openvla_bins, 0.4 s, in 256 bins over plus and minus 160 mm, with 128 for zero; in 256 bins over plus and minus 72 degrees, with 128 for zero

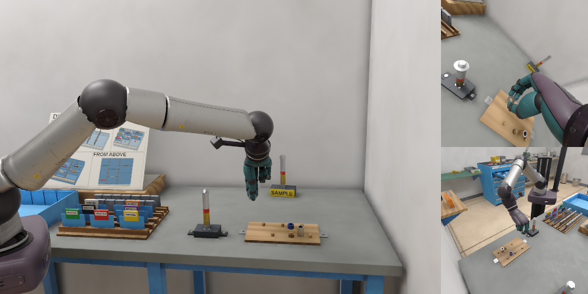R 90 131 1048, 5 98 21, 5 -21 98, 12, tips 15 33 124, 24 61 125, 6 59 125, -10 43 56, -22 42 51. Base. Camera 473, -4 -98 -21

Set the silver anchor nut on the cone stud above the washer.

69 106 125 126 90 120 0 128 126 128 128 129 128 128 128 128 128 128 128 128 128 128 128 128 128
